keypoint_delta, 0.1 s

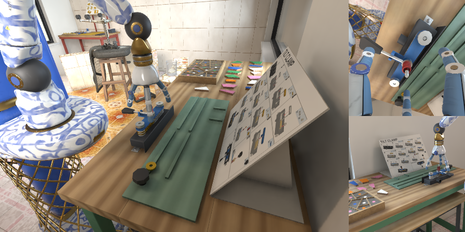R -103 297 561, 0 100 0, 93 0 -36, 142, tips 0 -83 147, 71 41 147, -70 41 147. Base. Camera 1246, -3 52 85, 100 6 0

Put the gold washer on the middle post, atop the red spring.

R500498500504500499496500502t500512500i495497500m504498500 B500500500
